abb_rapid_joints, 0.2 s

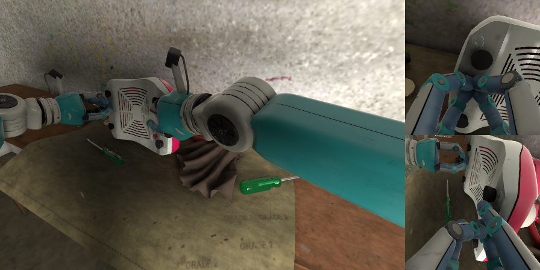R joints 54 -7 -63 65 30 -22 149, 436 279 156, 35 88 -34, 57 -48 -67, 0, tips 0 13 113, 16 0 131, 0 15 129, -18 0 130. L joints 3 21 30 86 82 -47 91, 506 510 106, 95 -22 -22, 11 -42 90, 1, tips 0 7 118, 6 0 119, 0 -7 119, -6 0 119. Torso joints 431. Head 26 31. Camera 151 39 327, 77 37 -52, 44 -90 0
T_ROB_R: MoveAbsJ [53.9,-7.2,-62.7,65.4,30.0,-21.6,149.2], vmax, fine, tool0;
T_ROB_R: g_MoveTo 0.0;
T_ROB_R: Set_thumb [0.0,12.9,113.4];
T_ROB_R: Set_index [16.4,0.0,130.6];
T_ROB_R: Set_middle [0.0,15.3,129.2];
T_ROB_R: Set_ring [-17.7,0.0,130.3];
T_ROB_L: MoveAbsJ [2.9,20.7,30.5,85.6,81.5,-46.5,91.0], vmax, fine, tool0;
T_ROB_L: g_MoveTo 0.7;
T_ROB_L: Set_thumb [0.0,7.5,118.4];
T_ROB_L: Set_index [5.9,0.0,118.8];
T_ROB_L: Set_middle [0.0,-6.6,118.9];
T_ROB_L: Set_ring [-6.3,0.0,118.9];
Set_torso [431.4];
Set_head [26.0,31.5];

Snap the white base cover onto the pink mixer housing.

T_ROB_R: MoveAbsJ [55.1,-6.9,-63.2,63.7,31.6,-20.3,148.8], vmax, fine, tool0;
T_ROB_R: Set_thumb [0.0,17.1,110.3];
T_ROB_R: Set_index [18.7,0.0,131.1];
T_ROB_R: Set_middle [0.0,4.3,127.1];
T_ROB_R: Set_ring [-17.8,0.0,130.3];
T_ROB_L: MoveAbsJ [5.9,20.7,29.2,82.6,80.2,-45.3,91.0], vmax, fine, tool0;
T_ROB_L: g_MoveTo 0.0;
T_ROB_L: Set_thumb [0.0,2.6,116.6];
T_ROB_L: Set_index [-5.1,0.0,112.8];
T_ROB_L: Set_middle [0.0,4.4,113.0];
T_ROB_L: Set_ring [3.7,0.0,112.9];
